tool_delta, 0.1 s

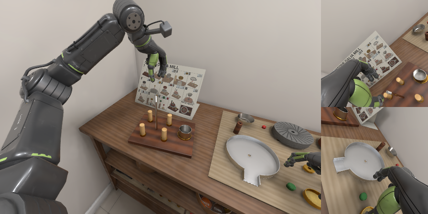R 467 437 210, 0 100 -1, -14 1 99, 89, tips 15 -5 124, 24 99 125, 6 99 125, -10 40 66, -21 39 60. L -13 201 487, -1 100 0, -54 0 -84, 40, tips 15 -19 124, 24 -74 125, 6 -74 125, -10 -40 66, -21 -39 59. Base. Head 28 36. Camera 526, 0 58 81, 100 0 0

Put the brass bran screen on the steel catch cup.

R468469509500500500501t500500500i500499501m500499500r500500500l500500500 L500500500500500500499t500500500i500500500m500500500r500500500l500500500 B500500500
